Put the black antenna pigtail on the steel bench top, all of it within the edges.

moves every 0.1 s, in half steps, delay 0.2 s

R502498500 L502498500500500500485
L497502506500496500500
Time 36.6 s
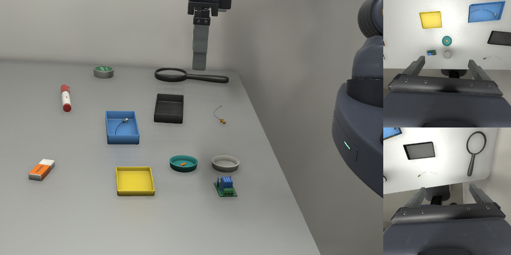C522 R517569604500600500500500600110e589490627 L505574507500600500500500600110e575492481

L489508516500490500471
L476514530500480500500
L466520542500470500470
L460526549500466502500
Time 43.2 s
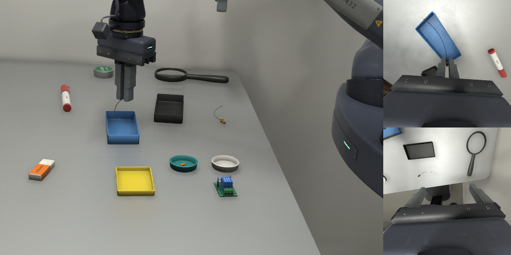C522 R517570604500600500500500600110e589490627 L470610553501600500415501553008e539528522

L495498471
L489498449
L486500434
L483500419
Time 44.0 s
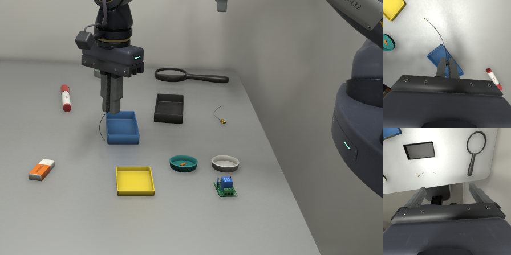C522 R517570604500600500500500600110e589490627 L465610532500600500415500553008e537526512

L481512419
L487532441
L495548464
R502498500 L499546486
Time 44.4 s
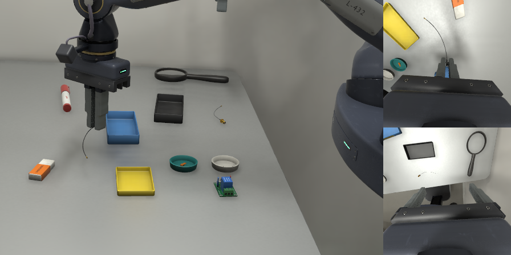C522 R517570604500600500500500600110e589490627 L461612515500600501415499553008e535528503

L501534494
L502522500
L502518500
hold
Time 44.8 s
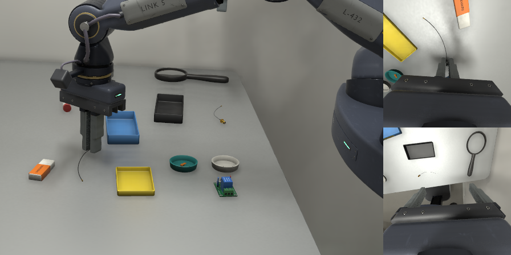C522 R517569604500600500500500600110e589490627 L460621512500600500415500553008e533533501

hold
hold
hold
hold
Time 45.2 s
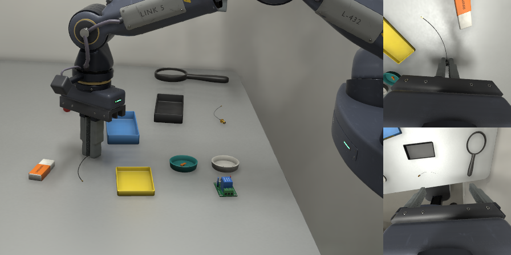C522 R517569604500600500500500600110e589490627 L460623512500600500415500553008e532534501

hold
L502498500500500500510
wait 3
L502494498
L502482498
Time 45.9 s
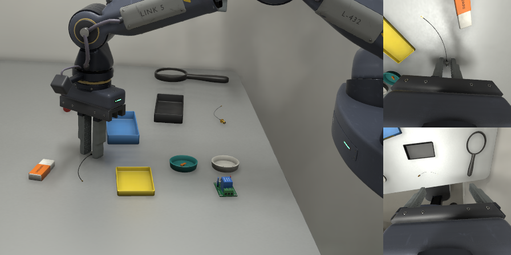C522 R517569604500600500500500600110e589490627 L460623512500600500415500553018e532534501

L504466499500500500540
L504450499500500500540
L513436498500500500540
L521426498500500500540
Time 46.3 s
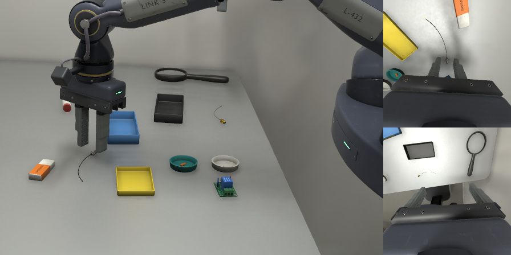C522 R517569604500600500500500600110e589490627 L460618512500600500415500553039e533532501

L529428497500500500540
L529440497500500500535
L525456497
L519470497
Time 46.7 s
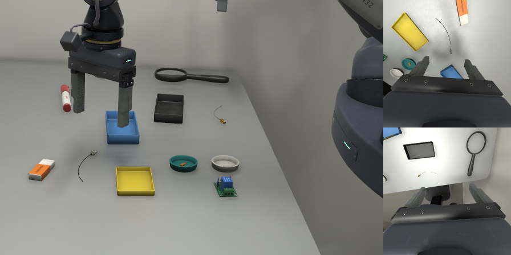C522 R517569604500600500500500600110e589490627 L465604512499600500415499553097e538522500

L512482500
hold
L502498498
hold
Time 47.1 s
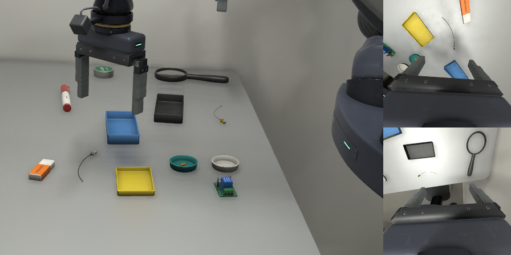C522 R517569604500600500500500600110e589490627 L468598512499600500415499553110e542517499

hold
hold
hold
hold
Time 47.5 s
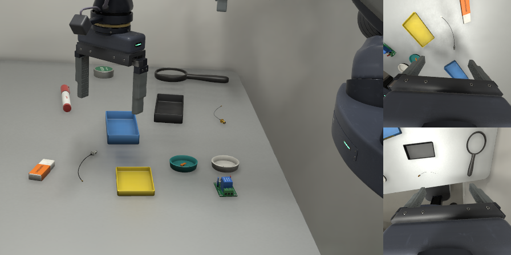C522 R517569604500600500500500600110e589490627 L468598512500600500415500553110e542517499

hold
hold
hold
hold
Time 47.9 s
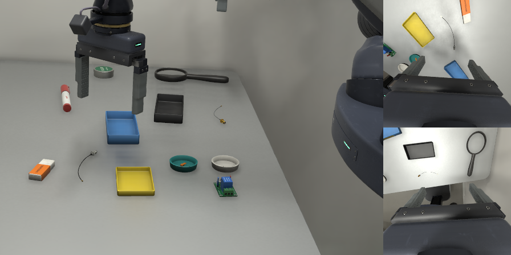C522 R517569604500600500500500600110e589490627 L468598512500600500415500553110e542517499

hold
hold
hold
hold
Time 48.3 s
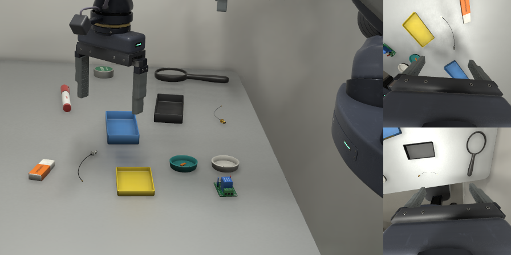C522 R517569604500600500500500600110e589490627 L468598512500600500415500553110e542517499

done
